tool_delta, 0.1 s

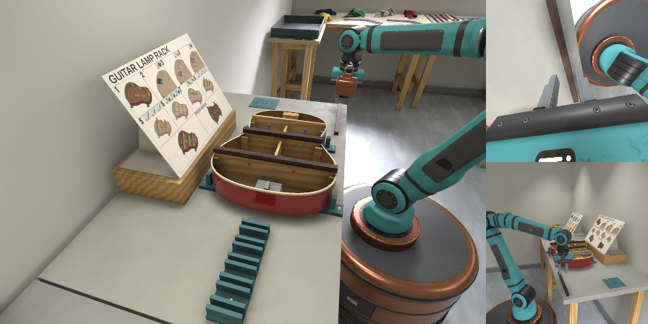R 377 475 1029, -1 100 0, 95 0 -32, 30. Camera 549, -1 60 80, 100 2 0

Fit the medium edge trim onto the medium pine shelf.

R503500527499501499500
